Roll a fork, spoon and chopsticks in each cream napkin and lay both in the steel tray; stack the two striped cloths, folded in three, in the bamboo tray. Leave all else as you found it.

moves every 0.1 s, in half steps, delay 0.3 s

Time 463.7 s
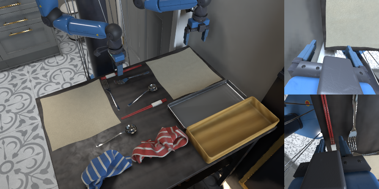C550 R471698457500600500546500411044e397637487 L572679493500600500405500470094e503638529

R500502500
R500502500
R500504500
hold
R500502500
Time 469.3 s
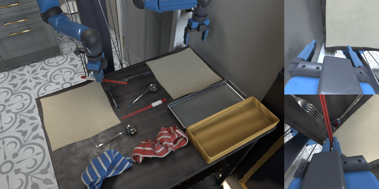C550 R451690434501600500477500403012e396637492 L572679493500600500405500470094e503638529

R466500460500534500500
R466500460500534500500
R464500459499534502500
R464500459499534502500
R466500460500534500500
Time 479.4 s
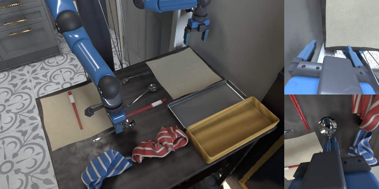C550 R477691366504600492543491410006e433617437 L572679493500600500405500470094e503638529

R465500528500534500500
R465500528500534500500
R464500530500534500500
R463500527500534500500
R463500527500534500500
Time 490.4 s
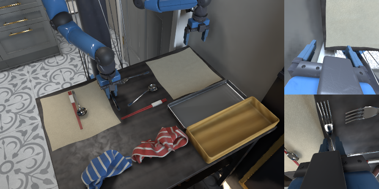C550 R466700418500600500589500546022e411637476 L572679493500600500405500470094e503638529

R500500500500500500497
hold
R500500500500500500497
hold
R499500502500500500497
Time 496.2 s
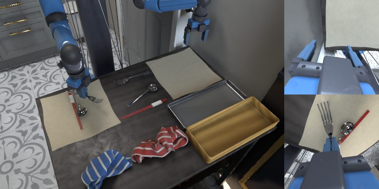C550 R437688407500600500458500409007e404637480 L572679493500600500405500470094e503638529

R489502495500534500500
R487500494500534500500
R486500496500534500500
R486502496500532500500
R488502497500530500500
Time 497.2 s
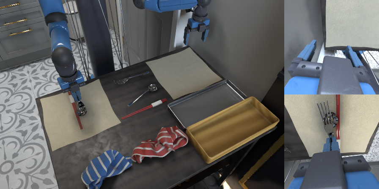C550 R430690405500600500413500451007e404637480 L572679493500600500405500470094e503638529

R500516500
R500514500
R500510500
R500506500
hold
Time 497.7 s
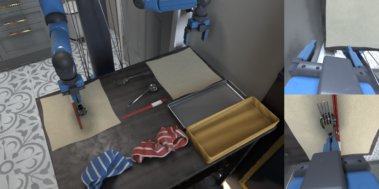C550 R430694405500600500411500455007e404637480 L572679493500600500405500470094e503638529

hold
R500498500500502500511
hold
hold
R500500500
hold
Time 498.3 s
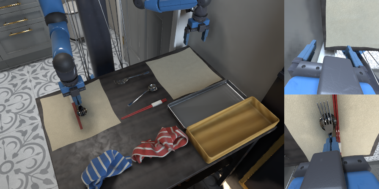C550 R430696405500600500410500456007e404637480 L572679493500600500405500470094e503638529

hold
hold
hold
R499480502500500500511
R499460502500500500522
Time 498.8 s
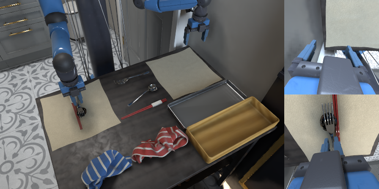C550 R430696405500600500410500456018e404637480 L572679493500600500405500470094e503638529

R499452502
R499454502500500500526
R499458502
R499462502
R499474502
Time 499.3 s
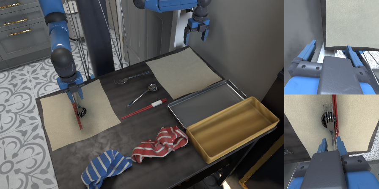C550 R429689405500600500410500456039e404637480 L572679493500600500405500470094e503638529

R500486500
hold
hold
hold
B500500496
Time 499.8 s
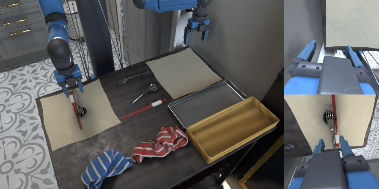C550 R429680405500600500410500456051e404637479 L572679493500600500405500470094e503638529

B500499486
B499498471
B499498457
B499497445
B499496437
B499496432
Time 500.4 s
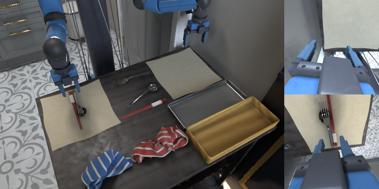C550 R424680406500600500408500460051e402637481 L570679487500600500403500474094e502638527

B499497430
B499497431
B499497436
B499497444
B499497456
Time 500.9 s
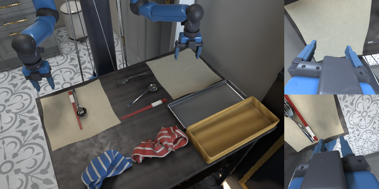C550 R393681414500600500401500483051e390637492 L555679458500600500400500498094e499638512

B499498470
B500499485
hold
hold
hold
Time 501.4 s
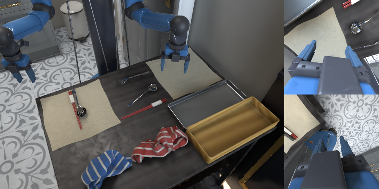C550 R372680425500600500400500501051e383637503 L539679438500600500401500516094e494638502

hold
hold
hold
R498500500
R496504498498498502500
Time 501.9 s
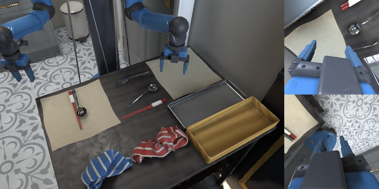C550 R371680426500600500400500503051e383637503 L538679437500600500402500518094e493638501

R492508496494494506500
R488510497492492508500
R482512493489490511500
R478514491487486515500
R472516493487482519500
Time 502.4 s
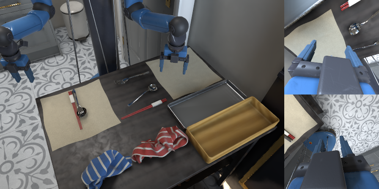C550 R370681425498600498400498501051e383637504 L538679437500600500402500518094e493638501

R470516491485480523500
R465514490483476525500
R463510490483470529500
R462506492484468533500
R464502492484464537500
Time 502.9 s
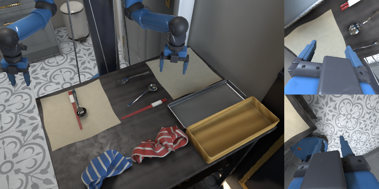C550 R363686423484598485402482488051e384638510 L538679437500600500402500518094e493638501

R466496492484460541500
R472488491484456545500
R478482491486452549500
R486478493488450551500
R501480488490446551500
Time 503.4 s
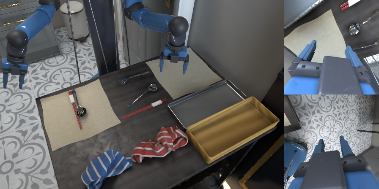C550 R353687420463585462422450463051e386637522 L538679437500600500402500518094e493638501

R521486477494438550500
R537490472496436550500
R547492476495436552500
R555492481493436554500
R562490489491438555500
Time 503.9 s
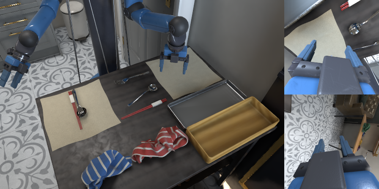C550 R352682417456560433479421443051e387634534 L538679437500600500402500518094e493638501

R568488497489440553500
R572490506487444553500
R575490512484448551500
R577492520482450549500
R577492526480452547500
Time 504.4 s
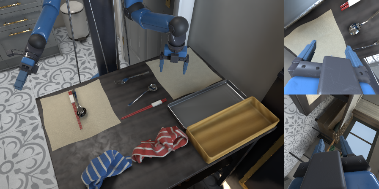C550 R367680413479537410552426457051e387632541 L538679437500600500402500518094e493638501

R574492532478456543500
R572494537478460537500
R566494537478464533500
R560494539480468531500
R552492539479472527500
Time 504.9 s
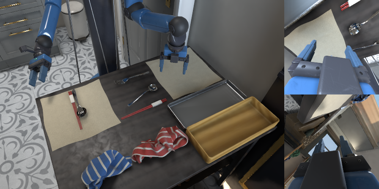C550 R388677419511518402590457502051e386629547 L538679437500600500402500518094e493638501

R546492538481476521500
R540494534483480517500
R531494528485482515500
R523496523489486511500
R517498517492490508500
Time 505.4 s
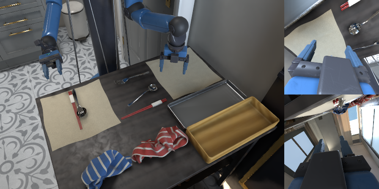C550 R403676429535505406593487534051e386628550 L538679437500600500402500518094e493638501

R510498509494494504500
hold
R502500500500500500500
hold
hold
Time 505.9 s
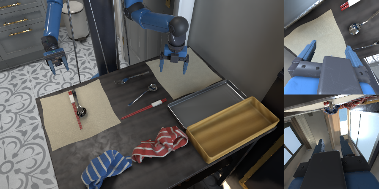C550 R409675435545500411589500545051e386627552 L538679437500600500402500518094e493638501

R500508500500500500503 L463504490500492500493
R502518502500500500506 L425508478500482500486
R502524502 L411508474500478500500
R500524502500500500509 L411508474500478500480
R502524502 L413508474500478500500
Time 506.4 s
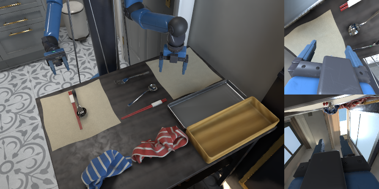C550 R409676435545500411589500545051e386627551 L535679436500600500401500515094e493638502

R504524502500500500504 L413508474498478500493
R504524502 L413510474498480502500
R502524504500500500503 L413510474500480502493
R502524504 L413508474500478502500
R502524502500500500504 L411508472498478502493
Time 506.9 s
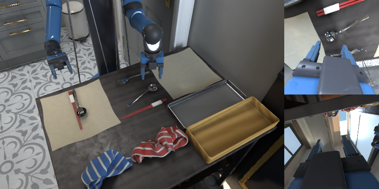C550 R410682436545500411589500545064e384629548 L510682429501600500400501495067e491638505

R504522500 L411508472498478500500
R504518502 L413508474500478500494
R502512502 L413508474500478502500
R500508500 L413510474500480502493
L415512474498480502500
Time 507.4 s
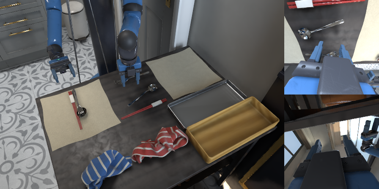C550 R411689436545500411589500545071e383631544 L486685422501600500403501475053e491638501

L419516476498482502500
L431526479500488502500
L445534485
L465536490500498500500
L482534495
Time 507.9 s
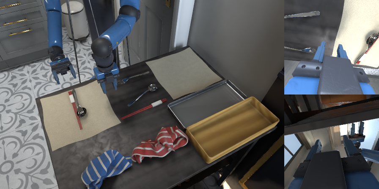C550 R411691437545500411589500545071e383631542 L463688415501600500410500457040e487637491

L494528498
L500524500
L500516500
L500508500
hold
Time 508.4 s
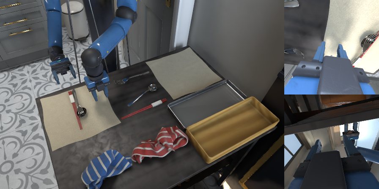C550 R411691437545500411589500545071e383631542 L455697413501600501411501454040e484636486

L500500500
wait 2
L500500500
L498502498
L496504498
L498504500
L500504500
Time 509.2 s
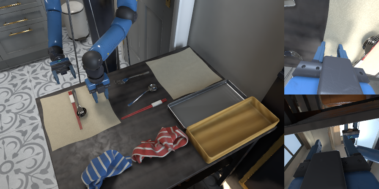C550 R411691437545500411589500545071e383631542 L455700413500600500411501455040e484636486

hold
L500504500
hold
L500504500500500500494
R500500500
hold
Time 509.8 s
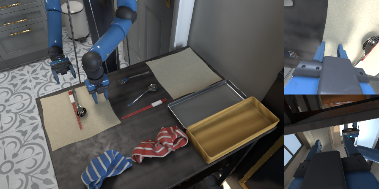C550 R411691437545500411589500545071e383631542 L454701412500600500411500455040e484635486

hold
L502504502500500500495
hold
hold
hold
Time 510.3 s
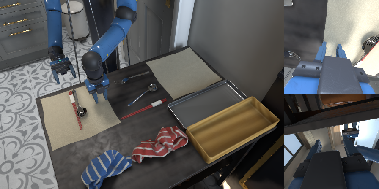C550 R411691437545500411589500545071e383631542 L454701412500600500411500455029e484636486

L500506500500500500495
hold
hold
L500504500
L500504502500500500495
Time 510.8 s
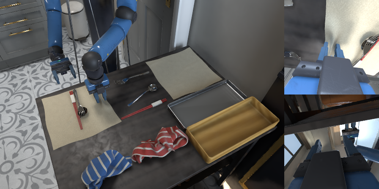C550 R411691437545500411589500545071e383631542 L454701412500600500411500455024e484636486

hold
hold
hold
L502504500500500500494
hold
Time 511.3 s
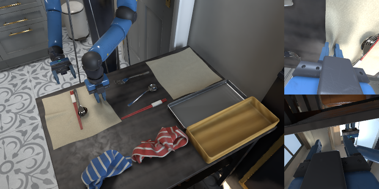C550 R411691437545500411589500545071e383631542 L454701412500600500411500455020e484636486

L500506500
hold
L500504500500500500496
hold
hold
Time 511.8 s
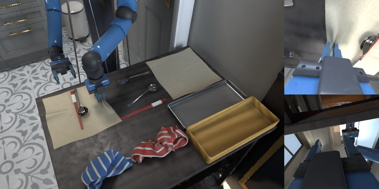C550 R411691437545500411589500545071e383631542 L454701412501600500411500455014e484636486

hold
L500506502500500502497
hold
L502504500500500500504
hold
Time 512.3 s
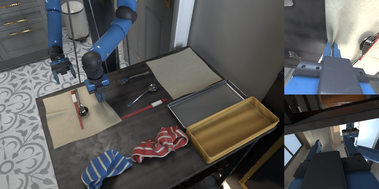C550 R411691437545500411589500545071e383631542 L454701412500600500411500455004e484636486

L500506502500500500495
hold
hold
L502504502
hold
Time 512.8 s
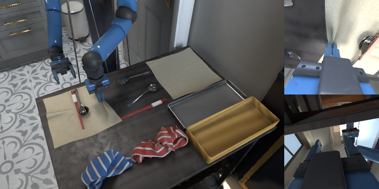C550 R411691437545500411589500545071e383631542 L454701412500600499411500455005e484636486

hold
L500506502
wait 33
L500492500
L498484498502500500500
L496480498
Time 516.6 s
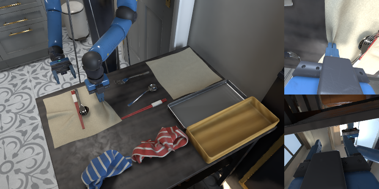C550 R411691437545500411589500545071e383631542 L454701412500600499411500455002e484636486

L494478498502500498500
L492478496
L492478494502500496500
L492480494504500494500
L490482494504500494500
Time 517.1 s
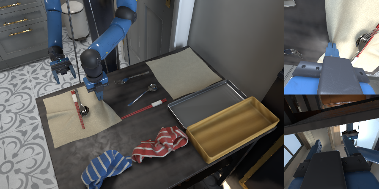C550 R411691437545500411589500545071e383631542 L453697412501600501411501455002e484635485

L488482495504500496500
L488482495504500496500
L488484493502500494500
L486486493502500492500
L484486493504500494500
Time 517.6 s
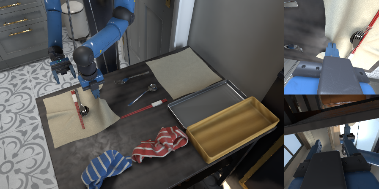C550 R411691437545500411589500545071e383631542 L450691410505600503411506455002e481634481

L484486493504500494500
L484488491504500494500
L484488491504500494500
L484490491504500492500
L482494491504500492500
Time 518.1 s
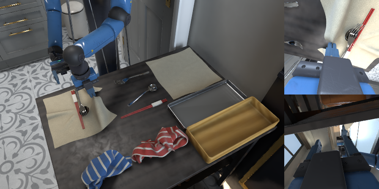C550 R411691437545500411589500545071e383631542 L446687408511599506412513455002e477632476

L482496491504500494500
L482498491504500494500
L484498491502500494500
L486496493502500496500
L490498496502500496500
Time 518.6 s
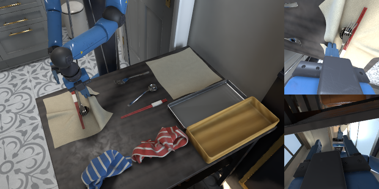C550 R411691437545500411589500545071e383631542 L441685406518598510413520456002e471628469

L494498498
hold
hold
hold
hold
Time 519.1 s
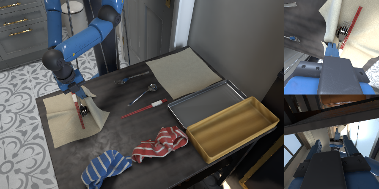C550 R411691437545500411589500545071e383631542 L438685404522597511414525456002e467626465

L512502505498500504500
L523506511496500508500
L527508515495500510500
L527508515494500510500
L523510511496500508500
L516512509496500508500
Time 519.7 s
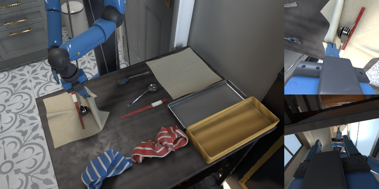C550 R411691437545500411589500545071e383631542 L441686406518598509413520456002e470628468

L514512507496500506500
L516514507496500506500
L516514507496500506500
L514516509496500508500
L514518509496500508500
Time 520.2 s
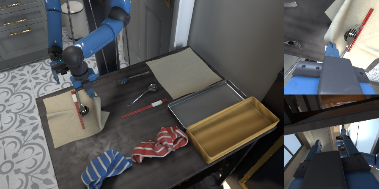C550 R411691437545500411589500545071e383631542 L447689408510599505411511455002e477632476

L516522507496500508500
L516522507496500506500
L514522507496500506500
L512520507496500504500
L512518505498500502500
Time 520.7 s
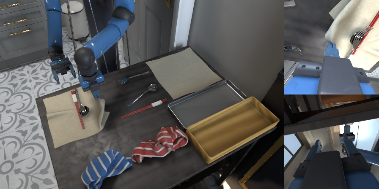C550 R411691437545500411589500545071e383631542 L451694411503600502411503455002e482634482

L510516506
L508512506
L506508504
hold
hold
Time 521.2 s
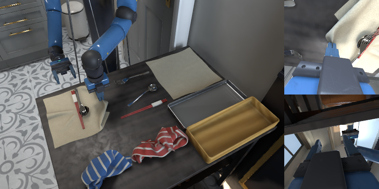C550 R411691437545500411589500545071e383631542 L454699412500600500411500455002e484636486

L500500500
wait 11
L496490498
L494482496
L492478496
L490478496
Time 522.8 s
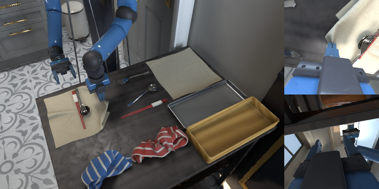C550 R411691437545500411589500545071e383631542 L455700413500600500411500455002e484636486

L488476495502500496500
L486474491504500494500
L484474491504500494500
L484474491504500492500
L482476491506500490500
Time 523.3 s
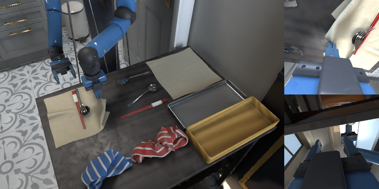C550 R411691437545500411589500545071e383631542 L452693411502600501411502455002e483635485

L479476489506500490500
L477480489506500492500
L477484489506500492500
L475486489506500490500
L473490487504500490500
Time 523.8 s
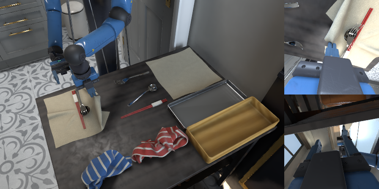C550 R411691437545500411589500545071e383631542 L447687409510599506411512455002e478633477

L473494487504500490500
L475496487504500490500
L477500487504500492500
L479504489504500494500
L484506491504500496500
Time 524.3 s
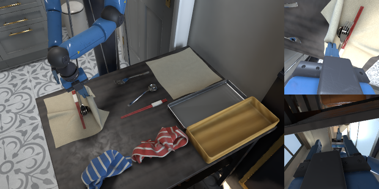C550 R411691437545500411589500545071e383631542 L440684405520598510413522456002e470628469

L486506493504500496500
L484506493502500494500
L484508493502500494500
L486510493502500496500
L486512493502500496500
